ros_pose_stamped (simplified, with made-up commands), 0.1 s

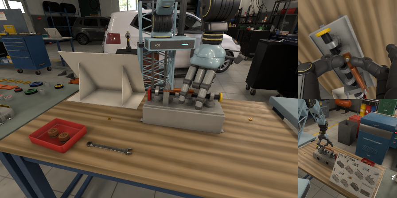R 768 -21 160, -2 1 -100, 63 -78 -2, 11, tips 0 -19 158, 30 99 174, 0 16 160, -30 100 174. Base. Camera 1221 -312 394, -87 16 -47, 18 98 0
pose: {position: {x: 0.7676, y: -0.0214, z: 0.1604}, orientation: {x: -0.943, y: -0.333, z: 0.007, w: 0.009}}
gripper: {position: 0.0113}
thumb: {thumb_x: 0.0000, thumb_y: -0.0185, thumb_z: 0.1576}
index: {index_x: 0.0303, index_y: 0.0993, index_z: 0.1741}
middle: {middle_x: 0.0000, middle_y: 0.0161, middle_z: 0.1595}
ring: {ring_x: -0.0303, ring_y: 0.0997, ring_z: 0.1741}
base: {forward: 0.0000, left: 0.0000, turn_left: 0.000}

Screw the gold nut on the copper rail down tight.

pose: {position: {x: 0.7673, y: -0.0212, z: 0.1607}, orientation: {x: -0.855, y: -0.518, z: 0.009, w: 0.008}}
gripper: {position: 0.0118}
thumb: {thumb_x: 0.0000, thumb_y: -0.0190, thumb_z: 0.1576}
index: {index_x: 0.0303, index_y: 0.1181, index_z: 0.1622}
middle: {middle_x: 0.0000, middle_y: 0.0161, middle_z: 0.1594}
ring: {ring_x: -0.0303, ring_y: 0.1164, ring_z: 0.1634}
base: {forward: 0.0002, left: 0.0000, turn_left: 0.000}
